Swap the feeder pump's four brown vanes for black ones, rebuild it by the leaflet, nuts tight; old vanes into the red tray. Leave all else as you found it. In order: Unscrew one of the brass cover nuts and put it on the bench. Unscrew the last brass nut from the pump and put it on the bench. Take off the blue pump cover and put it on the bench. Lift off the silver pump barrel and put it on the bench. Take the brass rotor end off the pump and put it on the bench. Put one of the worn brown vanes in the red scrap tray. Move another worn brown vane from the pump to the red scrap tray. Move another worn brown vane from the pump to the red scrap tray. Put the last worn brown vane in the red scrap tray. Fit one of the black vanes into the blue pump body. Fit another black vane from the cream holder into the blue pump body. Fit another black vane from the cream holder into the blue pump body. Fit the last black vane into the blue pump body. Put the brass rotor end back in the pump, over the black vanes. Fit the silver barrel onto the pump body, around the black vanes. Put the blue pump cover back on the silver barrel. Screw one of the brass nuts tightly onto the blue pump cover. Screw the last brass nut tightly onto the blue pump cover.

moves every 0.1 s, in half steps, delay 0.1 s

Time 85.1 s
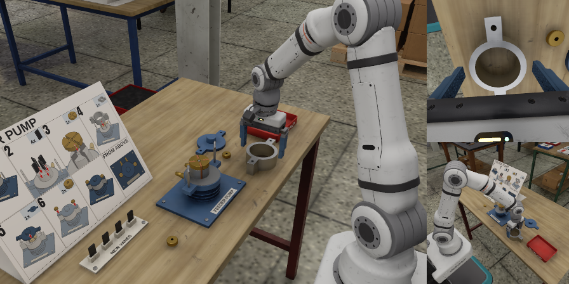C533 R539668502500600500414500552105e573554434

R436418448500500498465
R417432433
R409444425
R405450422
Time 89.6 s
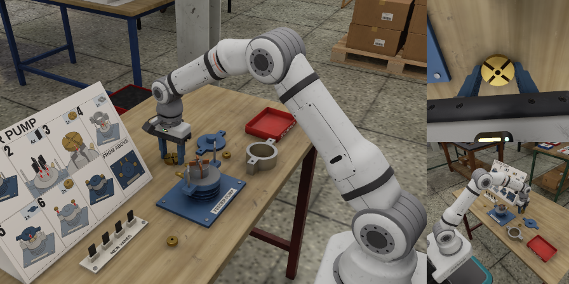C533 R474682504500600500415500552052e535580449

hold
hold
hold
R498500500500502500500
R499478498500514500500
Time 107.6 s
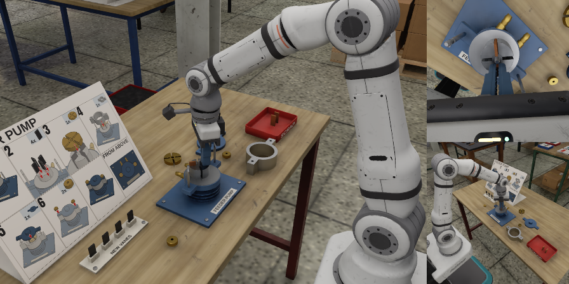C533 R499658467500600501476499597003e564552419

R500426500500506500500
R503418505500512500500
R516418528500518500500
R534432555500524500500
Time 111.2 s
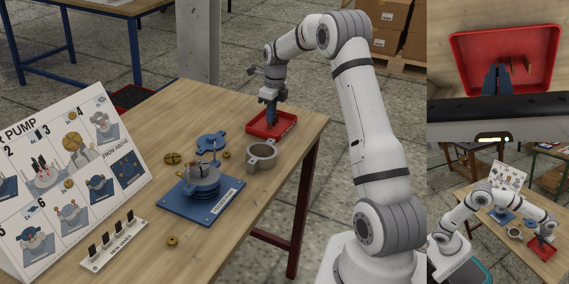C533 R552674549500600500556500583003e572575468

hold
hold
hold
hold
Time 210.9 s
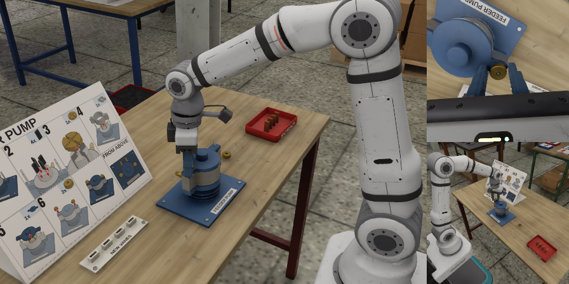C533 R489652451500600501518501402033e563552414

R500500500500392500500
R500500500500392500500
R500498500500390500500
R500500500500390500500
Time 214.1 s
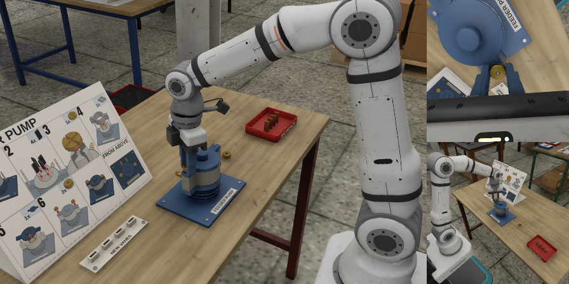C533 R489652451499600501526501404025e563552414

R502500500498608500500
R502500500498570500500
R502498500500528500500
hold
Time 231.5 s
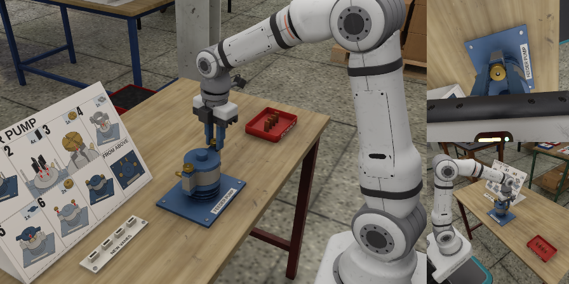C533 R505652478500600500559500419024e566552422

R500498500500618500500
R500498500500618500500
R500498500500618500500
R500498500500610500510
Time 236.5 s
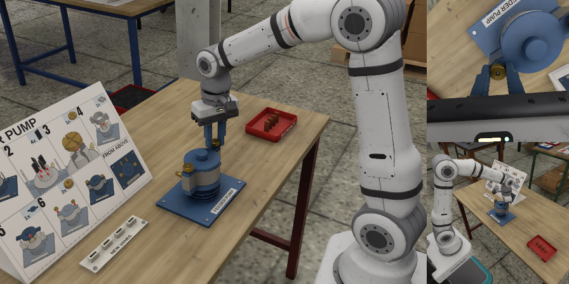C533 R505652478500600501405500470025e567552421

R500500500500616500500
R500500500500618500500
R500500500500618500500
R500500500500618500500
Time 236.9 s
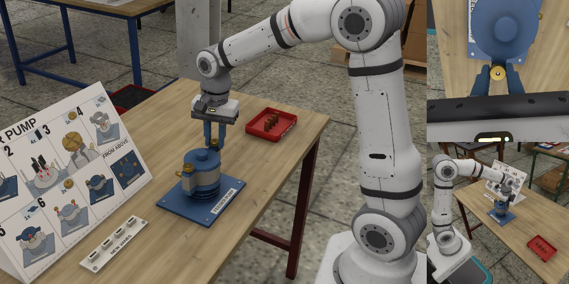C533 R505652478500600501414500550025e567552422

R500500500500618500500
R500500500500618500500
R500498500500618500500
R500498500500618500500
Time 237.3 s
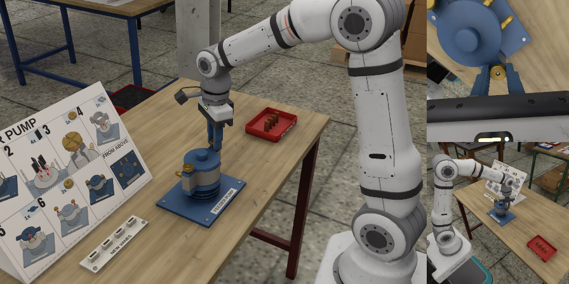C533 R505652478500600501480499598025e567552422

R500498500500618500500
R500498500500618500500
R500498500500618500500
R500498500500618500500
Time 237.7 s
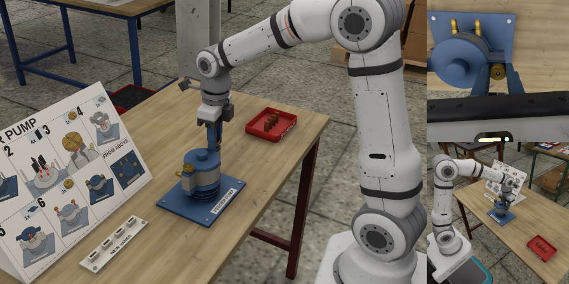C533 R505652478500600501559500581025e567552422

R500498500500618500500
R500498500500618500500
R500498500500618500500
R500498500500618500500
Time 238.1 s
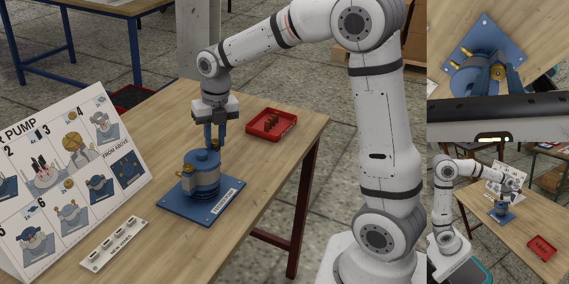C533 R505652478500600501599500510025e567552422

R500498500500618500500
R500498500500618500500
R500498500500618500500
R500498500500618500500
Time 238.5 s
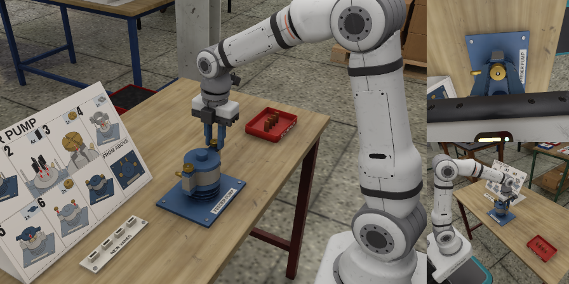C533 R505652478500600501574501433025e567552422

R500498500500618500500
R500498500500618500500
R500498500500618500500
R500498500500616500500
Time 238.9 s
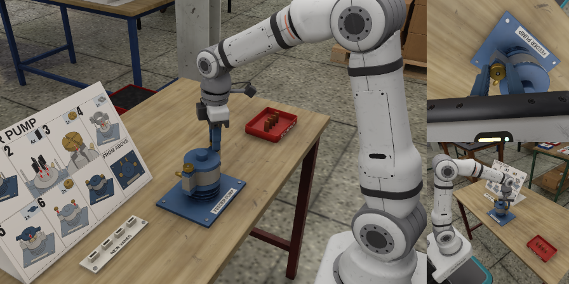C533 R505652478500600501500501400025e567552422

R500498500500610500510
R500498500500572500508
hold
R500498500500504500500
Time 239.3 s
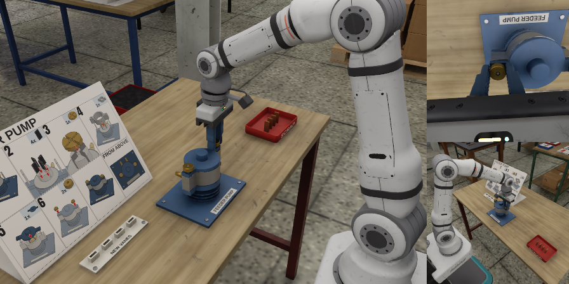C533 R505652478500600501450501414033e567552421

hold
hold
R500500500500454500500
R500500500500408500500
R500500500500384500500
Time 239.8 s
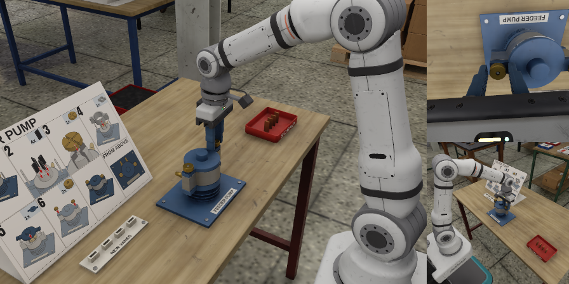C533 R505652478500600501468501405033e567552421

R500500500500382500500
R500500498500382500500
R500500498500382500500
R500498500500382500500
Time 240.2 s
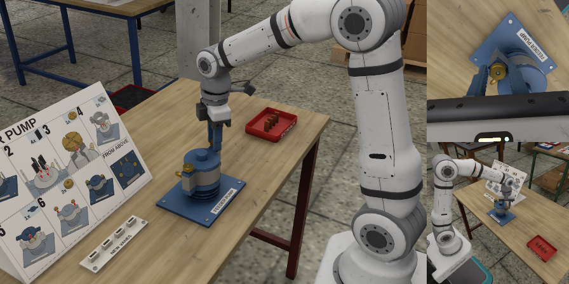C533 R505652478500600501549501413033e567552421

R500498500500382500500
R500500500500382500500
R500500500500382500500
R502500500500382500500
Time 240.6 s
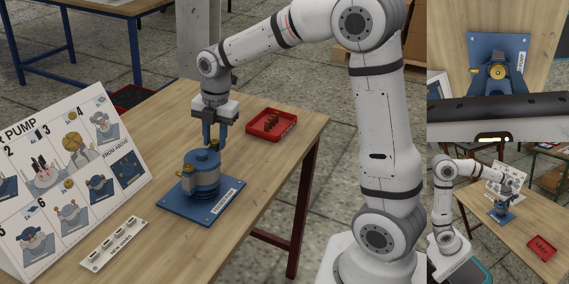C533 R505652478500600501598501478033e567552421

R502500500500382500500
R500500500500382500500
R500500500500382500500
R500500500500382500500
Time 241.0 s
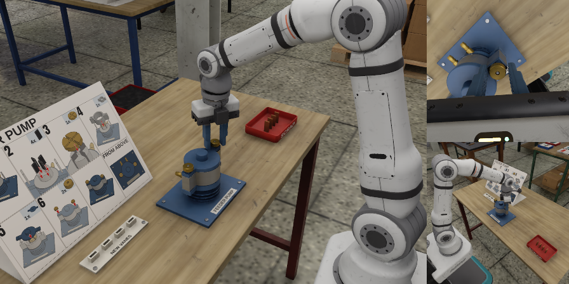C533 R505652478499600500581500558033e567552422

R500498500500384500500
R500498500502384500500
R500500500502382500500
R500500500500382500500
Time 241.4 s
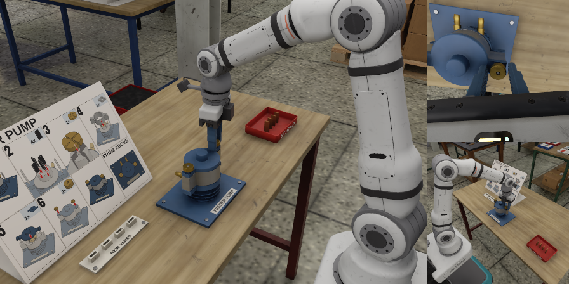C533 R505652478499600501512499599033e567552421

R500500500500382498500
R500500500500382500500
R500500500500382500500
R500500500500382500500
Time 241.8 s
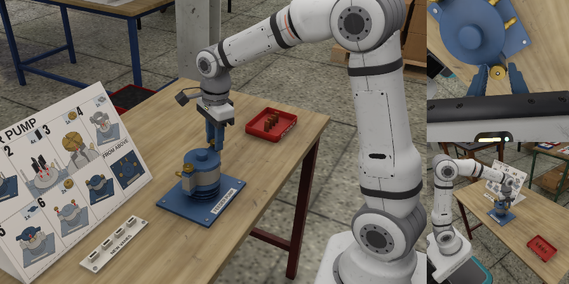C533 R505652478500600500434500575033e566552422

R500500500502382500500
R500498500500382500500
R502498500500382500500
R500500500500382500500
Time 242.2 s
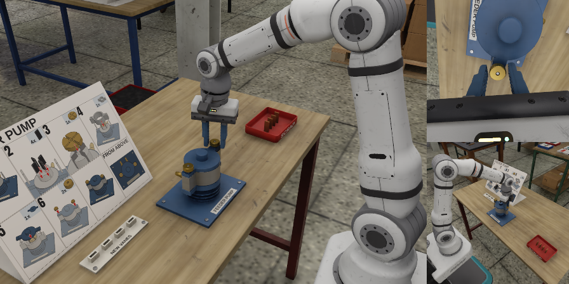C533 R505651478500600500400500501033e566552422

R500500500500390502500
R500500500500430500500
R500500500500472500500
hold
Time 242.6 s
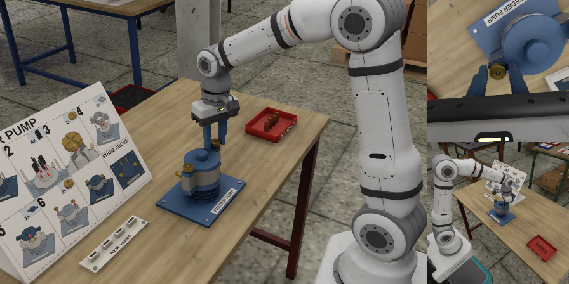C533 R505652478500600501418500442033e566552422

R500498500500500500467
hold
R500500500
hold
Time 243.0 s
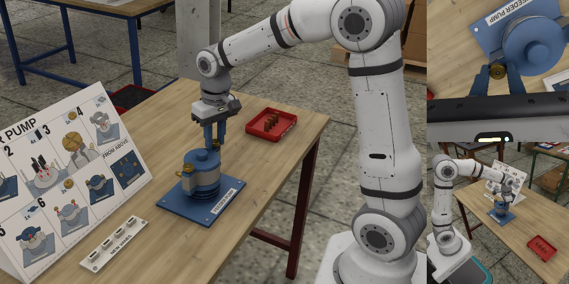C533 R505651478500600501419500442024e567552422

R500500500500508500500
R500500500500546500500
R500500500500590500500
R500500500500614500500
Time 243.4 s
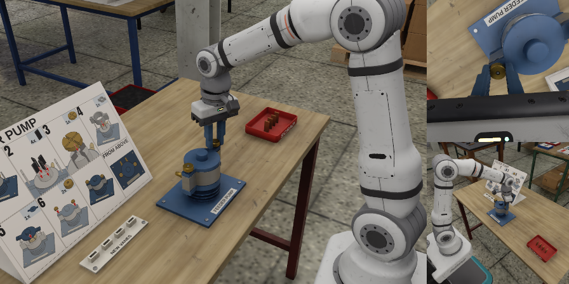C533 R505651478500600501408500460023e567552422

R500500500500618500500
R500500500500616500500
R500500500500616500500
R500500500500618500500
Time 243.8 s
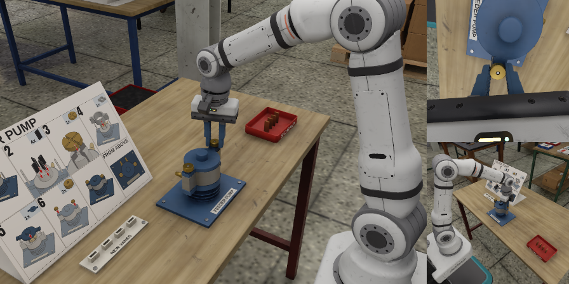C533 R505651478500600500409500541023e567552422

R500500500500618500500
R500500500500618500500
R500500500500618500500
R500500500500618500500
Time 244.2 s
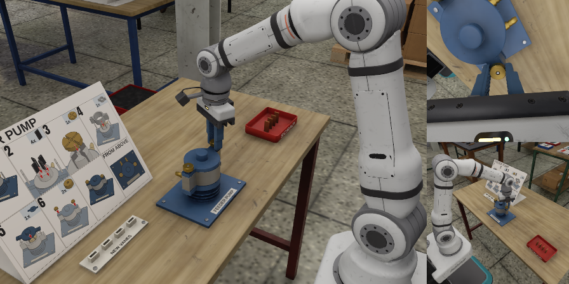C533 R505651478500600501469499595023e567552422

R500500500500618500500
R500500500500618500500
R500500500500618500500
R500500500500618500500
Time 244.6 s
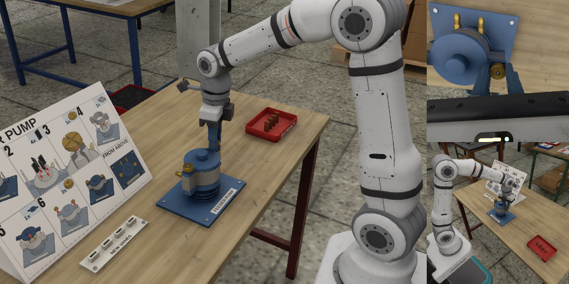C533 R505652478500600501550500587023e567552421

R500500500500618500500
R500500500500618500500
R500500500500618500500
R500500500500618500500
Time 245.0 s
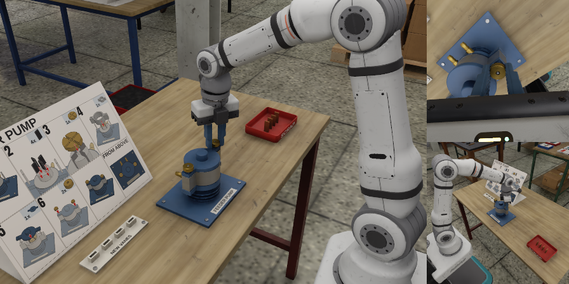C533 R505652478500600501598500521023e567552421

R500500500500618500500
R500500500500618500500
R500500500500618500500
R500500500500618500500
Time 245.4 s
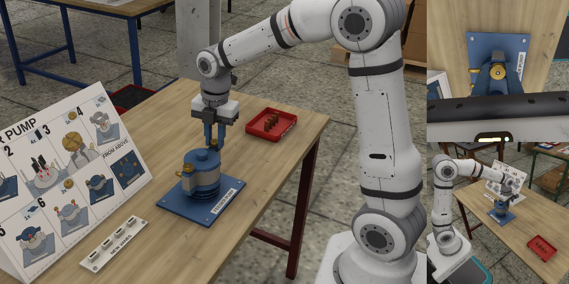C533 R505652478500600501581500441023e567552421

R500500500500618500500
R500500500500618500500
R500498500500618500500
R500498500500618500500
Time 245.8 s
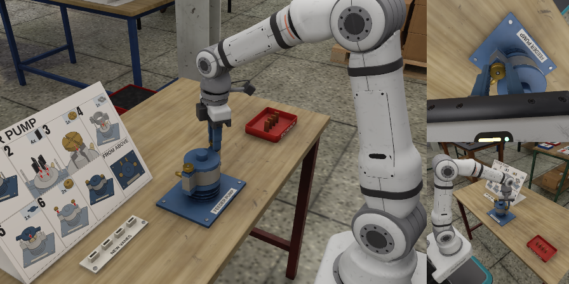C533 R505652478500600501510501401023e566552422

R500498500500610500510
R500498500500572500500
hold
hold
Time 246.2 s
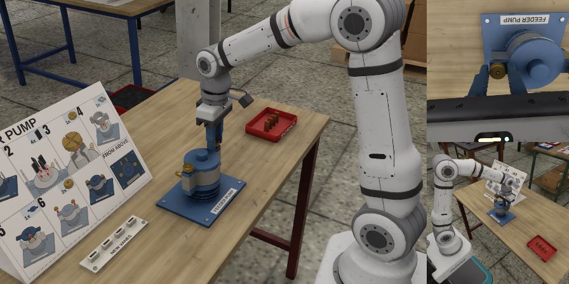C533 R505651478500600501450501414033e566552422

hold
hold
R500502500500484500500
R500502500500464500500
R500502500500432500500
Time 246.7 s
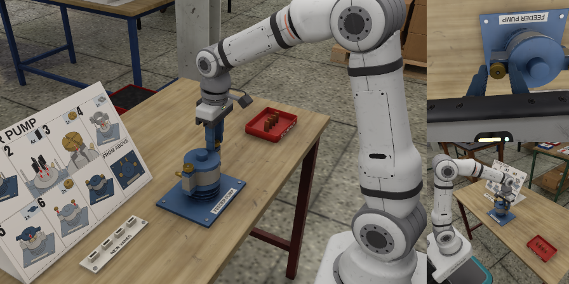C533 R505652478500600501456501410033e566552422

R500500498500406502500
R500500498500392502500
R502500500500390500500
R502500500500390500500
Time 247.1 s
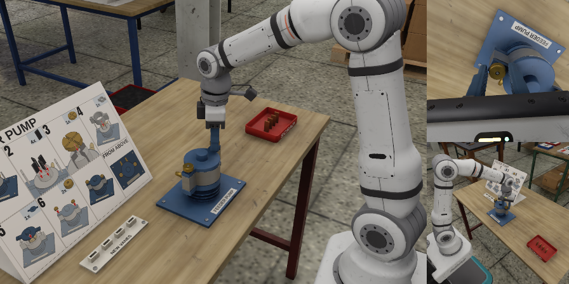C533 R505652478499600500520501402033e567552422

R500500500500390500500
R500498500500390500500
R500500500500390500500
R500500500500390500500
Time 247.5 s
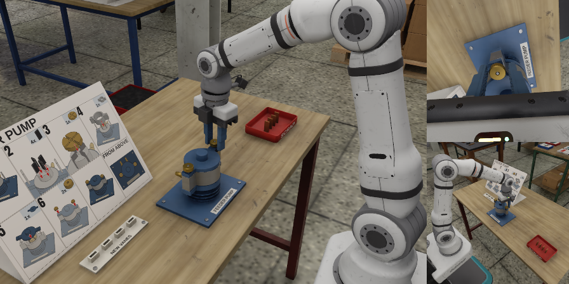C533 R505652478500600500583500445033e567552422

R500500500500390500500
R500498500500390500500
R500500500500390500500
R500500500500390500500
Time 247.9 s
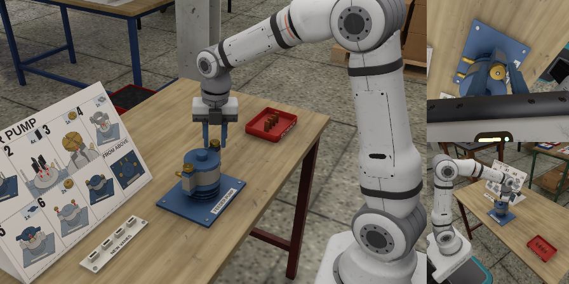C533 R505652478500600500598500520033e567552422

R500500500500390500500
R500500500500390500500
R500500500500390500500
R500500500500390500500
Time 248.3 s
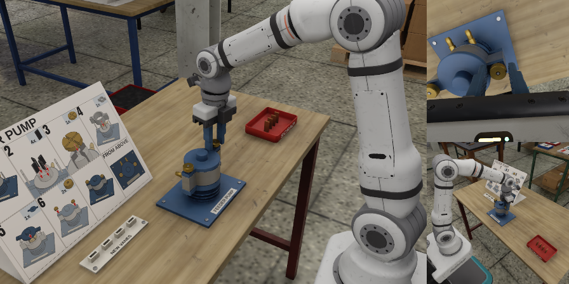C533 R505652478500600500556500583033e566552422

R500500500500390500500
R500500500500390500500
R500498500500390500500
R500498500500390502500
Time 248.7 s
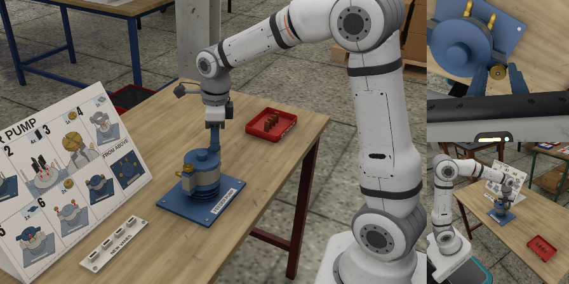C533 R505652478500600500481500598033e566552422

R500500500500390502500
R502500500502390500500
R500500500502390500500
R500500498500390500500
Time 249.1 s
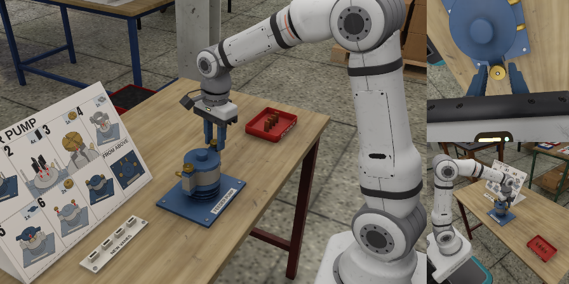C533 R505652478500600501417499556033e567552422

R500500500500396500500
R500500500500432500500
hold
hold
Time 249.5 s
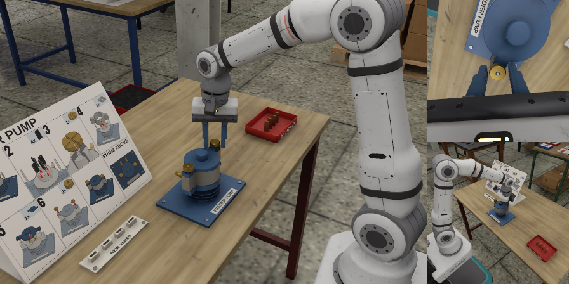C533 R505652478500600500400500500033e566552422

R500500500500500500467
hold
hold
hold
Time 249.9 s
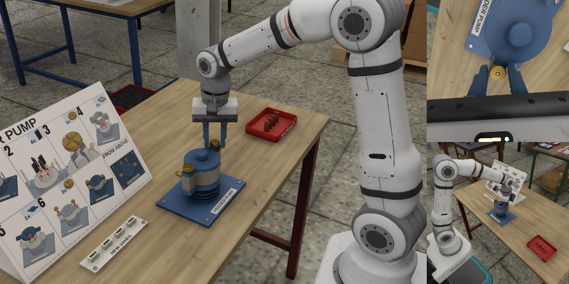C533 R505652478500600500400500500025e566552422

hold
hold
R500498500500508500500
R500498500500544500500
R500498500500584500500
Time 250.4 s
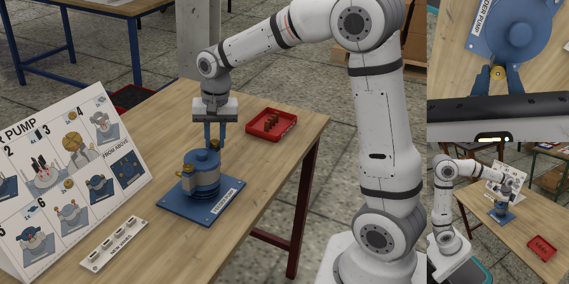C533 R505652478500600500400500504025e566552422

R500498500500606500500
R500498500500612500500
R500498500500612500500
R500498500500610500500
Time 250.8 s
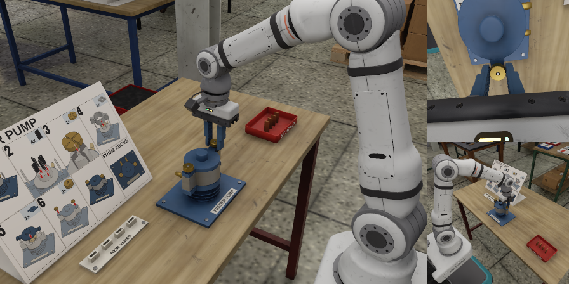C533 R505652478500600500430500571025e566552422

R500498500500610500500
R500498500500612500500
R500498500500612500500
R500498500500610500500
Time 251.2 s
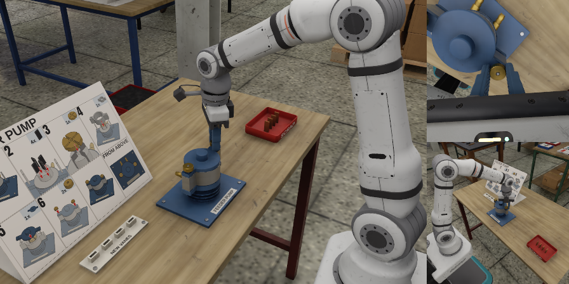C533 R505652478500600501501499600025e566552422

R500498500500610500500
R500498500500612500500
R500498498500612500500
R500498498500612500500
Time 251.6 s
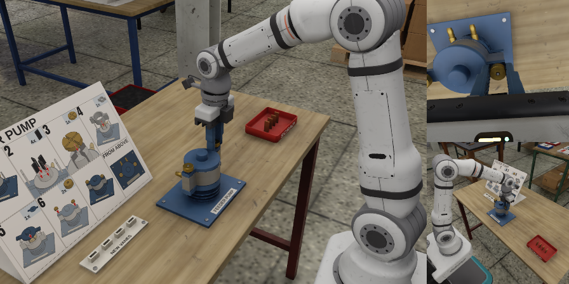C533 R505652478500600501571500570025e566552422

R500498498500610500500
R500498498500610500500
R500498498500612500500
R500498498500612500500
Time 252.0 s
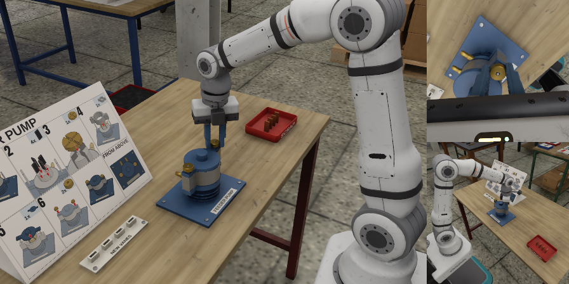C533 R505652478500600501600500499025e566552422

R500498498500612500500
R500498498500612500500
R500498498500612500500
R500498500500606502500
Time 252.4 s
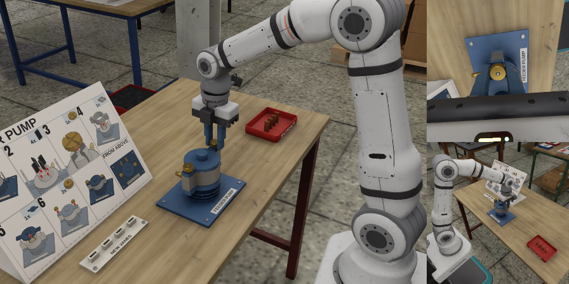C533 R505652478500600501570501429025e566552422

R500498500500568502500
R500498500500528500500
hold
hold
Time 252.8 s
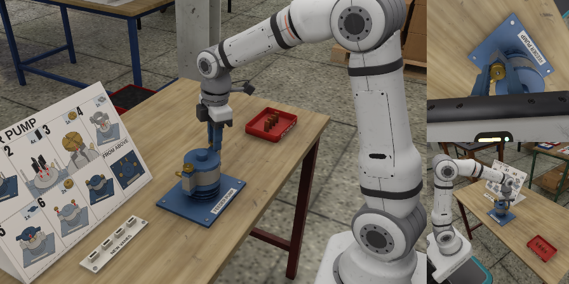C533 R505652478500600501537501407023e566552422

R500498500500526500500
R500498500500546500500
R500498500500538500500
hold
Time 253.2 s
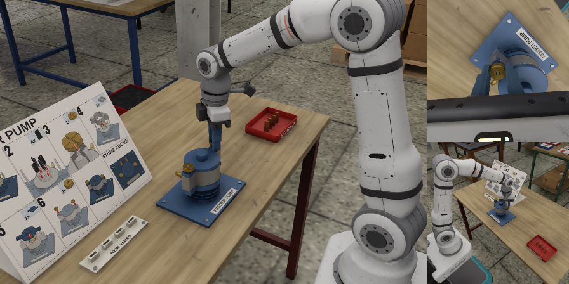C533 R505652478500600501519501402023e566552422

hold
R500498500500504500500
hold
R500498500500504500513
hold
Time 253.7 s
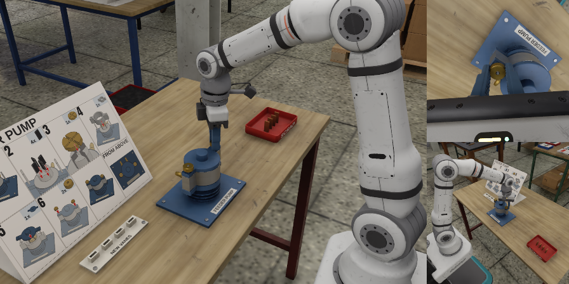C533 R505652478500600501516501401023e566552422

R502498500500502500500
hold
R500496500
R500476498
